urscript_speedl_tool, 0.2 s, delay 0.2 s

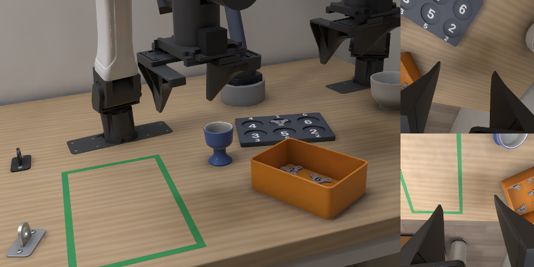R -37 224 645, -4 100 4, 88 1 48, 75. L 228 225 831, 2 100 4, 92 -3 40, 75. Camera 1178, -3 40 92, 100 7 0

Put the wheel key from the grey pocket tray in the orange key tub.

speedl(in_tool([0.060, 0.124, 0.030, 0.09, -0.16, 0.01]), a=5) # right
rq_move(65) # right
speedl(in_tool([0.001, 0.138, 0.027, -0.08, 0.13, -0.09]), a=5) # left
rq_move(0) # left
